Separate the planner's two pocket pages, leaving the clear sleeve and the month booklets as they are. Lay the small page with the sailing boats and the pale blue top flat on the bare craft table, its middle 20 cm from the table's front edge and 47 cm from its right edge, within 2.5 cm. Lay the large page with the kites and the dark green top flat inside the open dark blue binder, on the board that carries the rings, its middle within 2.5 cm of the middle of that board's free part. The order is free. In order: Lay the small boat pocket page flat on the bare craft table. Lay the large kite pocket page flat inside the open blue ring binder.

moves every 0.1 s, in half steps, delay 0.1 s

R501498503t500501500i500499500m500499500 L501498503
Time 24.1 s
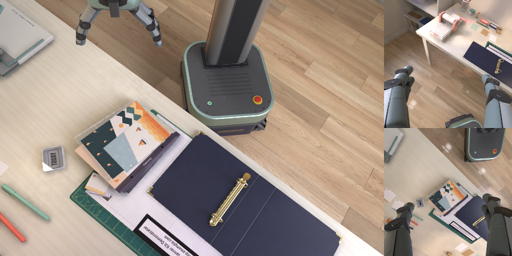C564 R478630361500600500599500514126t500425646i512574647m488574647e452581435 L663629332482573434402486511126t500575645i512426647m488426647e666621442

R497502496497498501500t500509500i500491500m500491500
R494512485492496502500t500512500i500488500m500488500
R489524469484494505500t500511500i500489500m500489500
R485536453480490507500t500508499i500490499m500490499
R480546441477486513500t500506500i500489500m500489500
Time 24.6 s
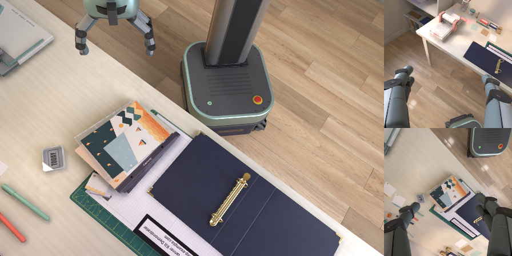C564 R476635354498600491598504518104t500439646i512559647m488559647e455586435 L663629332482573434402486511126t500575645i512426647m488426647e666621442

R478556436475482516500t500506500i500489500m500489500
R479558438478480520500t500506500i500488500m500488500
R483560443479478523500t500507500i500489500m500489500
R489558449481478526500t500508500i500489500m500489500
R493554458486478526500t500508500i500488500m500488500
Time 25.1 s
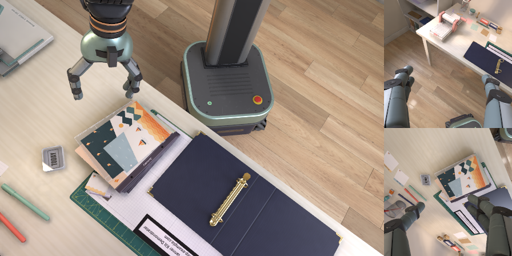C564 R471650338485595472591524533077t500448646i512542647m488542647e468604433 L663629332482573434402486511126t500575645i512426647m488426647e666621442

R500552462489476528500t500509500i500488500m500488500
R507548465494476528500t500509500i500495500m500495500
R514546471495476529500t500509500i500495500m500495500
R519542474498476529500t500511500
R523538478501476528500t500503499i500495499m500495499
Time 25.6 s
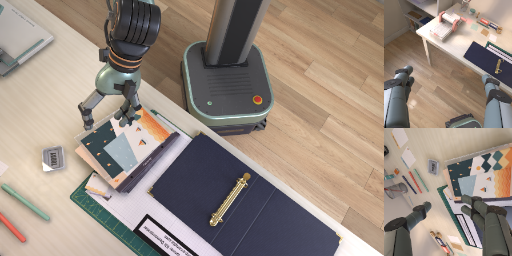C564 R472663329470587462574546549053t500462646i512532647m488532647e484616431 L663630332482573434402486511126t500575645i512426647m488426647e666621442

R527532480502478526500t500515497i500487497m500487497
R526526487502480522500t500503500i500498500m500498500
R524518490502484517500t500513498i500493499m500493499
R515510494501490512500t500498501i500506501m500506501
Rt500497501
